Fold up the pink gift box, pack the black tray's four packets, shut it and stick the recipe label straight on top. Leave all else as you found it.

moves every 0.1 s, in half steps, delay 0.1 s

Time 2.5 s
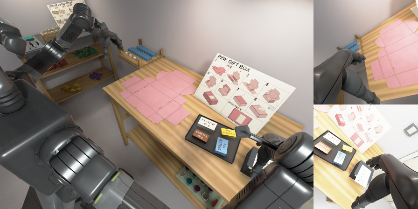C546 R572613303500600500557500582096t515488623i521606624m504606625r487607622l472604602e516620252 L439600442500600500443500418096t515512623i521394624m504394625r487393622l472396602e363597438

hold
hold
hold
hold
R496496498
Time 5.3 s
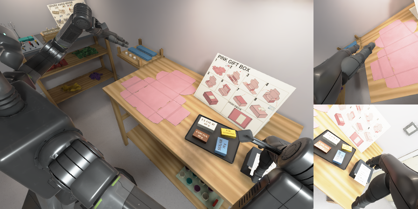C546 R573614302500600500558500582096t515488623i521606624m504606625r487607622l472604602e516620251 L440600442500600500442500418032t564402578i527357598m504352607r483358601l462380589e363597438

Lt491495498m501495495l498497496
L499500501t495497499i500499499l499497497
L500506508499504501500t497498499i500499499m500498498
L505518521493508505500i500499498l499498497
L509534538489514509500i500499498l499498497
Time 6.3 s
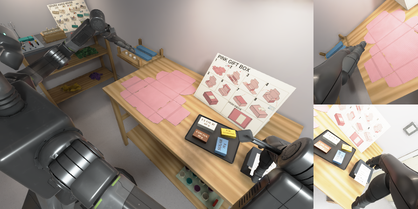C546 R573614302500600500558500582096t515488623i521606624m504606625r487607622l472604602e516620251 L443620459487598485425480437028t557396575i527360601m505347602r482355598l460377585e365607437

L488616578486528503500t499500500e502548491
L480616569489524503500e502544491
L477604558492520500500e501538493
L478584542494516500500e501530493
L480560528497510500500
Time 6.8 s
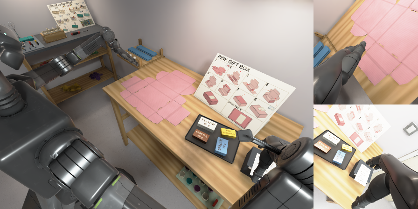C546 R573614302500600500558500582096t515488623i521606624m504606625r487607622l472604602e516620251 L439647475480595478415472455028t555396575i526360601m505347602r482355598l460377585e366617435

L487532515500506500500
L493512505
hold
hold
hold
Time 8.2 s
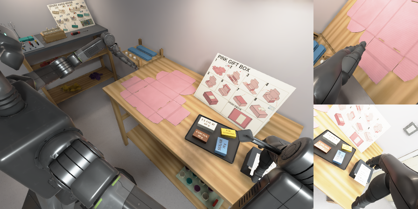C546 R573614302500600500558500582096t515488623i521606624m504606625r487607622l472604602e516620251 L437651477479595478414472458028t556396575i526360601m505347602r482355598l460377585e366619435

Rt554548492i503523488m500519496r499511496l498503498
Rt555575473i504530481m500533488r497525488l495507495
Rt523587456i504526480m500533484r496528484l491514489
Rt488570459m501521486l491515486
Rt477539477m501510491r498510491l493511489
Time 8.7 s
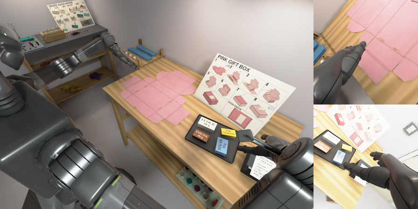C546 R573614302500600500558500582048t579578589i526638603m504644611r484635608l465614596e516620251 L437651477479595478414472458028t556396575i526360601m505347602r482355598l460377585e366619435

Ri501504495m500507492r499507492
Rt492505498r499506493
Rm500503497l500501499
R497500503
R496508510500500503500
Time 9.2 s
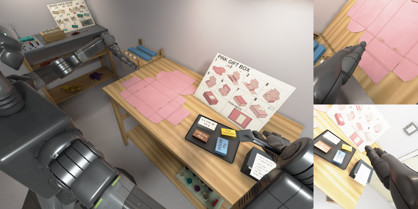C546 R573614302500600500558500582030t556604575i527643597m504653602r482644597l461620589e516620251 L437651477479595478414472458028t556396575i526359601m505347602r482355598l460377585e366619435

R494518522502500507500t501500500e502510510
R493528531502500510500e504516517
R491536543502500513500t499500500l500500499e504522522
R488544554501500514500t497501500e505522527
R483548566502500515500l499500500e507524531
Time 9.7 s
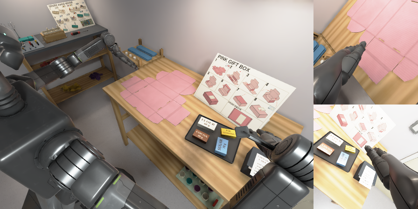C546 R572621309492600501557504582030t557603574i527643597m504653602r482645597l461620589e517624255 L437651477479595478414472458028t556396575i526359601m505347602r482355598l460377585e366618434

R478552577502498515500t499501500l499503497e509526538
R473552589501496517500t501500500l499504495e509526543
R466552599501494517500e511522550
R458552608499494518500t499500500
R450548611499494516500t500500499
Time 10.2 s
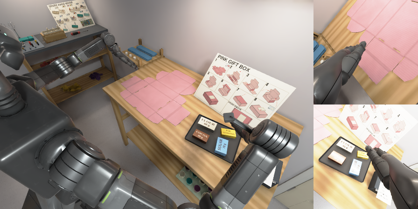C546 R565634331478597500554512583029t555604575i527643597m504653602r482645597l461621588e520629267 L437651477479595478414472458028t556396575i526359601m505347602r482355598l460377585e366618434

R443542616498492514500t501500500e511516565
R436536618496490513500t501500500e511508565
R430530615496490510500e511502565
R427526609495490506500e510500566
R425522602493490505500t501499500e509494565
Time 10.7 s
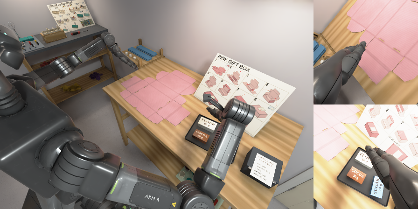C546 R550645360467594494545521587029t556604574i527643597m504653602r482645597l461620588e523631283 L437651477479595478414472458028t556396575i526359601m505347602r482355598l460377585e366618434

R428516594493490502500e509490565
R430512582494490500500t499500500e507486558
R435510571493492499500t499500500e505486554
R442506561494492497500e504484549
R450506549494494497500e502486542
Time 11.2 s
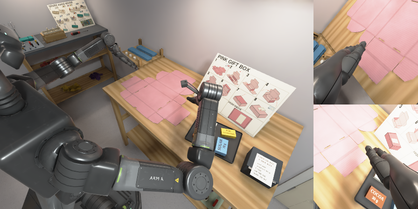C546 R533649381467593484538528588030t555604574i527643597m504653602r482645597l461620588e524628298 L437651477479595478414472458028t556396575i526359600m505347602r482355598l460377585e365619434

R458504537496494496500e503486532 L499496499
R467502527497496497500e501488525
R478500518497498497500e499492518
R488498510e499494513
R492500503
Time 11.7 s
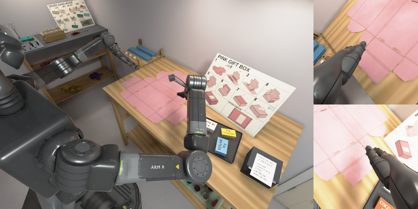C546 R525650389470593479535531588030t555604574i527643597m504653602r482645597l461621588e525625304 L437651477479595478414472458028t556396575i526359600m505347602r482355598l460377585e366618434

R497498500
hold
hold
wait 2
R497496497
hold
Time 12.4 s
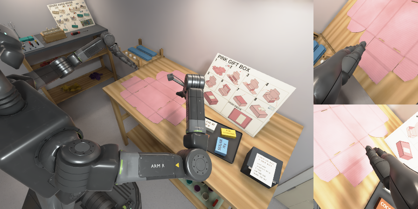C546 R525650389470593479535531588030t555604574i527643597m504653602r482645597l461621588e525625304 L437651477479595478414472458028t556396575i526359600m505347602r482355598l460377585e366618434

hold
hold
R512528511 L509530511
R524560524 L522562523
R533582533500498500500 L531582531
R531578531 L530576533500500497500
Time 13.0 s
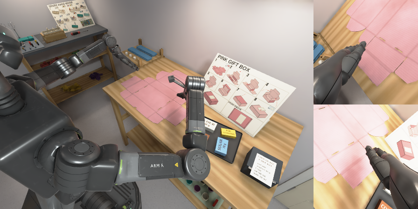C546 R527658392470593479535531588030t555604574i527643597m504653602r482645597l461621588e523628307 L440659480479595478414472458028t556396575i526359600m505347602r482355598l460377585e372620433

R521566519 L518566519
R505550507 L506552505
R496542499 L497542497
R493536496 L494536495
R488526492 L490526491
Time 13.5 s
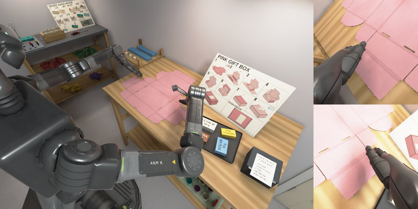C546 R531673396470593479534531589030t555604574i527643597m504653602r482645597l460621588e520633308 L444674484480596478414473458028t556396575i526359600m505347602r482355598l460377585e376624431

R484510485l500499500 L484512485
R470500467499498504500 L468502470m500501502
R460494452496496510500 L454500455m500501502
R453492441494494513500l499504495 L445500447m500503504
R452490440492494515500r500500501 L444500446499502501500
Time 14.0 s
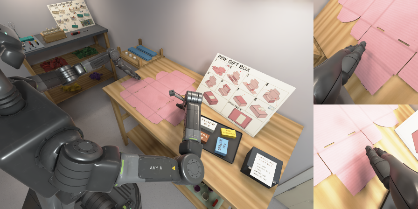C546 R525674389467592479532532589031t555604574i527643597m505655599r482645597l461618591e521635300 L437676477481596479413474457030t556396575i526359600m504344599r482355597l460377585e362631430

R451490441492494515500m500498503r500499501 L447500446m500504504e425514493
R451492441491494516500m500497504r500499501 L447500446m500504504
R451492441491492516500m500496505r500499501e505492459 L445500447497502503500
R452492440491492516500 L444500446m500503504
R452492440491494513500m499496505 L445500447
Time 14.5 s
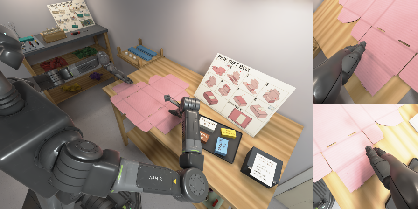C546 R513672375459587472523539589031t555604574i527643597m505655600r482646596l461621588e522634288 L424676464481596480413474459029t556396575i526359600m504346600r482355597l460377585e343634428

R453492441491494513500m499496505 L447500449i500498497
R461494454492494512500m499496505r500498502 L457500458m500504505
R475494471492496509500m499497504r500498502 L470498473m500504504
R492476488m499498502 L487476491m500504505
R504452498496500507500m499497503r500499502 L500456497499502499500
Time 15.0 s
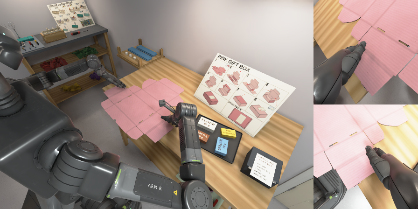C546 R504670364454582467516545588030t555604574i527643597m504654602r483645597l461621588e522632281 L414676455481596480413474459028t556396575i526359601m504346602r482355597l460377585e332633425

R515438511502510524500m500499500r500500501 L516462468509506481500m501502502
R516440518506522544500r500501499 L524486427521510462500m500498497
R516442518507528555500m501504495 L529506397528510452500
R514442518508528556500 L538514391528510452500
R515444519508528556500 L550530394522508458500
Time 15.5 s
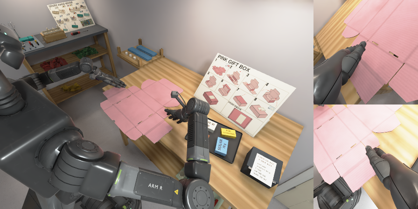C546 R507655368427565478515546587028t555604574i527643597m504649608r482645598l460621588e523631282 L420671441504600494407501462028t556396575i526359601m504347602r482355597l460377585e319636417

R516450520507528558500m500504495 L562542397519506461500
R522458523504526558500 L566550398518504462500
R530468527501524558500 L566552398517502464500
R535478530497522560500 L566554398517502464500
R540486531493520561500 L561548407517502467500
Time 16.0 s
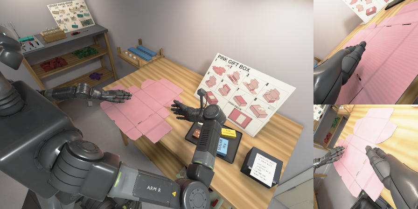C546 R512643374403522500511550586028t555604574i527643597m505650607r482645597l460621588e520637286 L437682416536593509412537469028t556396575i526359601m504347602r482355597l460377585e321657397

R543488533493518561500 L538532437512502478500
R543490533493516561500 L514512475507500490500
R540490534493516561500
R538488535493518561500 L497500503500500500500
R537488534493518561500
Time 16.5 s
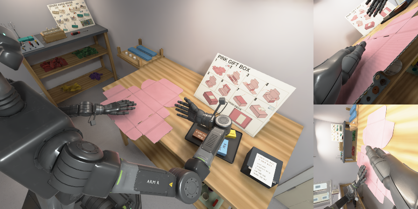C546 R522638383406470514495556582028t555604574i527643597m504650607r482645597l460621588e517642297 L444688406548586516418551473028t556396575i526359601m504347602r482355597l460377585e323665386

R537488534493518561500l500499500
R535488532493518561500
R533486533494516557500
R519490520496510537500l499504495
R508496510498504517500
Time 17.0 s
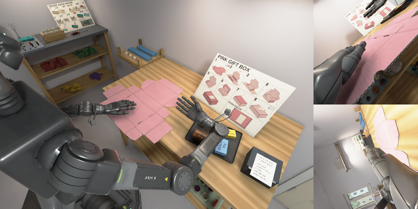C546 R533634392435430529478554581028t555604574i527643597m504650607r482645597l461618591e512647303 L444688406548586515418550473028t556396575i526359601m504347602r482355597l460377585e323665386

hold
hold
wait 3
R497498500 L501500501
hold
R499498501
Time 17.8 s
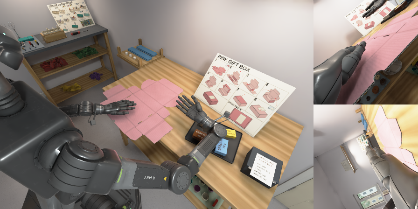C546 R533634392438428530477554581028t555604574i527643597m504650607r482645597l460620588e512648303 L444688406548586515418550473028t556396575i526359601m504347602r482355597l460377585e323665386

R499498501
hold
hold
L499510501
R499500499 L499524501
L499532499
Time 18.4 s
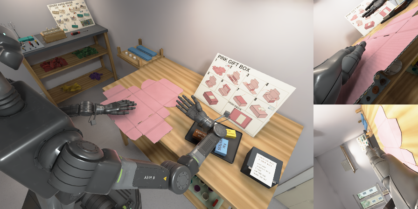C546 R533634392438428530477554581028t555604574i527643597m504650607r482645597l460621588e512648303 L445689407548586515418550473028t556396575i526359600m504347602r482355597l460377585e323665386

L500530500501500499500
L503520506509500490500
L506514508516500482500
L508510510520500478500t499499500
L509508511522500476500
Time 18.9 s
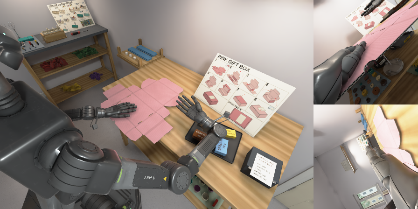C546 R533634392438428530477554581028t555604574i527643597m504650606r482645597l460621588e512648303 L446695408555581521422558477028t556396574i526359600m504347602r482355597l460377585e324668378

L509508511523500475500
L510508509523500475500t500500499
L509508511523500475500t501500500
R495500506 L509506511520498478500t501500500
R480508531499498499500 L506504508515498487500
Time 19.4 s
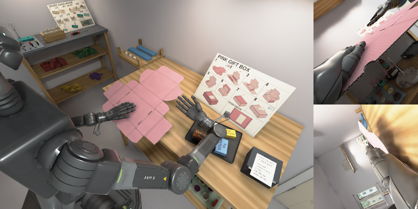C546 R533634392438428530477554581028t555604574i527643597m504650606r482645597l460621588e512648303 L449696411570562535436577490028t556396574i526359600m504347602r482355597l460377585e329673365

R464518560497494497500
R451518577497492497500 L500500503501500499500t501501500i501498496
R448514577497492497500 Lt501500500
R447512576497492497500 Lt499500500
R451512569497492494500m500504495 L499500501499502501500
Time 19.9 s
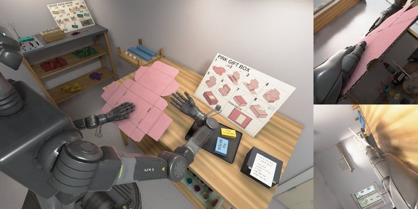C546 R524638407435430528474556579028t555604574i527643597m505650607r482645597l460621588e508647317 L450696411572558538440580493029t557396574i527359600m504347602r482355597l460377585e330674363

R459512541501494487500m500504494 L493496505496508510500i500498497
R472510513503496479500m500504495l500499500 L486492506493512523500t499500501i500498497
R478512494506498473500m500503496 L482488508489516530500t500500501i500498496
R480510490507498471500 L482488505487518532500
R478512488509498473500m500500499l499504495 L482490505487518532500i500498496
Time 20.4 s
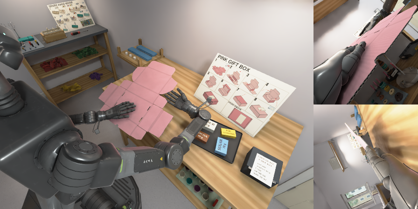C546 R515642413424440524479558579029t555604574i527644596m505651605r482645597l461618591e508646321 L447695412565570528428569495029t555396575i527358599m504347602r482355597l460377585e322665385

R477506487510496477500 L482494505486516530500t501500499i500498496
R478502483515494481500m500501499 L482498505484512532500i500498496
R478498480519494485500m500503496 L485502505485510535500t500500499i500499496m501501502
R478494477522494488500i499498502 L485506505483510536500m501502503l500501501
R476494476521494489500m499503496e499508486 L486510503483510536500i500501498m501503504l500501501
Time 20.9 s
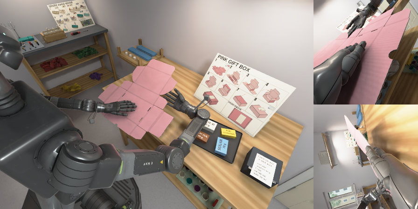C546 R509644409413452515487551585030t555604574i527645595m505651605r482645597l460621588e507648318 L443693412548587513413549498032t556396574i527355594m504343597r483352594l461377584e322646411

R476494476521492489500i499498503m499503495l500503496e501506487 L486514503482510540500i500503501r499504505
R475494477524490489500i499498503m499503495 L487516505482510540500i500501501m501505506l499501502
R469498474528488485500m500503495l500502496 L490518502487506532500i500502503m502506508l498501502
R465502470530488479500m501502495l500502496 Lm503508509r500506508
R460508466533488476500m502502496l500502496 Li500504506m503508510r500507508
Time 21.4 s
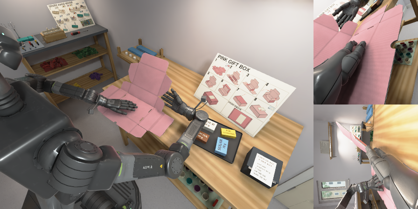C546 R504645402407462501487536592030t555604574i526644597m503654601r482645597l460622586e507650314 L439693413531595502405531500035t555396574i527353589m503340593r482350591l461376583e327634422

R462508465533486476500l500502496 Lt500500501i500505507m503508510r500508509l498501501
R463514466531486475500m501499502l500501496 L496520496i500505507m503513514r500509510
R465518470529486475500 Li500505508m504514515
R466524475529484475500t503499500m500498503r500499501l500500497 Li500506508m504514515
R466528477529484475500 Li500507508m504514515r500509510l501501501
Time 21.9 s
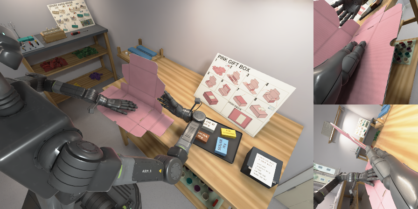C546 R496649394402486487485514598032t557603574i528644596m505655600r482645597l460624582e506653311 L440692413531595502405531500033t556396574i527353592m503343596r482352594l459377584e327634422

R467530480530482473500 Li500506508m504515516r500509510
R467530480526482472500i498497503m499498502l499500501 Li500507508m504515516r500509510
R467532483524480471500t497501501l499499502 L496526496496502516500i500505506r500510510
R467534486523480469500t496502501i497496504m498498503r497500500l500499504 Li500506507m505513513r500510511
R470538491521480468500i497496505 Li500506507m505514514r501510510
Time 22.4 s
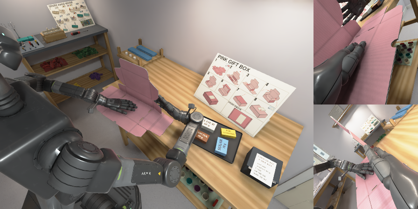C546 R492657388403513479477492597033t562601574i529645595m506655600r485645597l460624582e505654309 L440692413532595501405532500031t556396574i527355595m503345599r482355597l460377585e326633422

R470540497518480465500t491503501m498497504r495499501l500498503 Lr501510510
R472542498514478464500i496495506m498497504l500499501e508490510 Li500506507m506514514
R470546500512478463500t488505500i496494507m498497504 Lm506514515
R470550500510478463500i495493508r493497503l500499501 Lm506515515
R472552501507480463500t484507499i495492509l500499501
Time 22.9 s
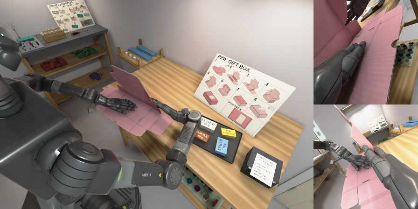C546 R489666386413544479466477591033t558603575i527645595m505656599r484647595l460623585e505654308 L439691413533594501406533500030t556396574i527356596m503345600r482356598l460377585e326633422

R486538498512484463500t499501499m498495505r495496504
R494532497515488463500t503499500m500500499r499498502 Lm505515514
R497530497518490465500t503499500i500498502m501502497r500498502 Li499506506
R497532497518490465500t502499500i500499501m501501499r501498502 Lm505515514
R496534496518492465500i500499501r501498503 Li499505505
